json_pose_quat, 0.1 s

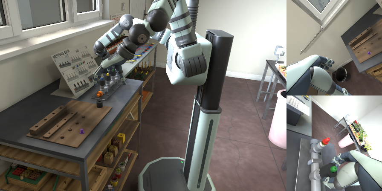R 448 -409 114, -1 0 -100, -92 -39 1, 34, tips 13 16 105, 20 63 106, 5 62 105, -9 36 47. L 407 353 344, 0 0 -100, -100 0 0, 81, tips 13 10 103, 18 -89 104, 3 -89 105, -11 -90 102. Base. Camera 349 1122 662, -7 -90 -43, -100 6 5
{"right": {"position": [0.448, -0.409, 0.114], "rotation": [0.002, 0.835, -0.550, -0.003], "gripper": 0.034, "thumb": [0.013, 0.016, 0.105], "index": [0.020, 0.063, 0.106], "middle": [0.005, 0.062, 0.105], "ring": [-0.009, 0.036, 0.047]}, "left": {"position": [0.407, 0.353, 0.344], "rotation": [0.001, 0.707, -0.707, -0.001], "gripper": 0.081, "thumb": [0.013, 0.010, 0.103], "index": [0.018, -0.089, 0.104], "middle": [0.003, -0.089, 0.105], "ring": [-0.011, -0.090, 0.102]}, "base": [0.000, 0.000, 0.000]}

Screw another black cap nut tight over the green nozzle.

{"right": {"rotation": [0.003, 0.876, -0.483, -0.003], "gripper": 0.046, "thumb": [0.013, 0.011, 0.105], "index": [0.019, 0.070, 0.105], "middle": [0.005, 0.068, 0.105], "ring": [-0.009, 0.034, 0.052]}, "left": {"position": [0.408, 0.353, 0.344]}}
